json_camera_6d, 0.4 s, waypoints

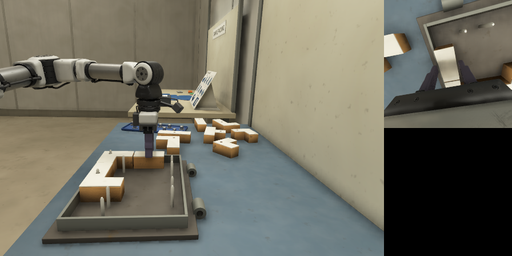R -127 66 743, -3 97 25, 9 25 -96, 50. Base. Camera 316, 3 -97 -25
{"arm": {"position": [-0.127, 0.066, 0.743], "rotation": [0.995, 0.009, 0.098, 0.093, 0.250, -0.964], "gripper": 0.050}, "base": [0.000, 0.000, 0.000]}

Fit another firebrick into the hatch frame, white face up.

{"arm": {"position": [-0.112, 0.017, 0.807], "rotation": [0.995, 0.009, 0.104, 0.098, 0.247, -0.964], "gripper": 0.063}, "base": [0.000, 0.000, 0.000]}
